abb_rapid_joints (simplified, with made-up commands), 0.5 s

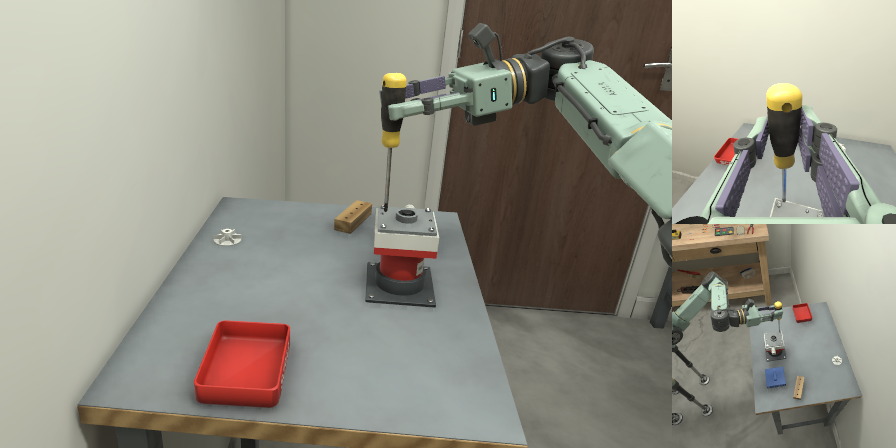R joints -26 114 67 111 138 100 -80, 781 -223 301, 97 7 -21, 7 -100 -1, 32. Torso joints 488. Base. Camera 942 513 473, -10 -90 -43, -100 9 4
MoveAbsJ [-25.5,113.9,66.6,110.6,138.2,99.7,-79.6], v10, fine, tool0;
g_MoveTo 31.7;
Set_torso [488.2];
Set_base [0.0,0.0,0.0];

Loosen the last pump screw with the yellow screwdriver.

MoveAbsJ [-40.0,96.7,53.8,113.9,118.7,60.0,-44.3], v150, fine, tool0;
g_MoveTo 0.0;
Set_base [0.2,-0.1,0.0];
